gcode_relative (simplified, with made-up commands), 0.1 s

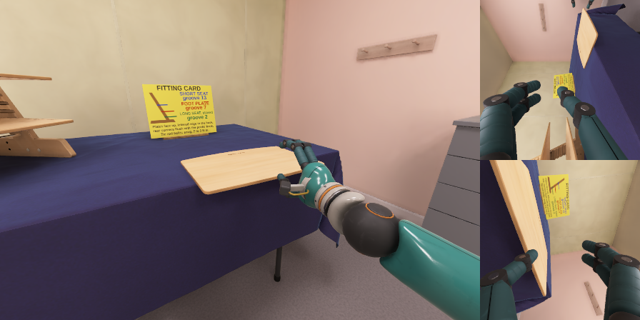R 546 -336 82, 99 -12 10, -11 -6 99, 68, tips 0 -43 145, 12 42 147, -12 42 147. L 491 229 211, 63 -77 -2, 3 4 -100, 25, tips 0 4 152, 12 -38 147, -12 -38 147. Base. Head -26 19. Camera 184 -40 242, 85 -41 -32, -43 -90 0

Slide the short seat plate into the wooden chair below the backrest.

T1 G91 G1 X-2.5 Y-7.4 Z-8.4 A-1.1 B1.4 C-1.2 S68.5
T2 G91 G1 X0.0 Y0.0 Z0.0 A0.0 B0.0 C0.0 S24.8
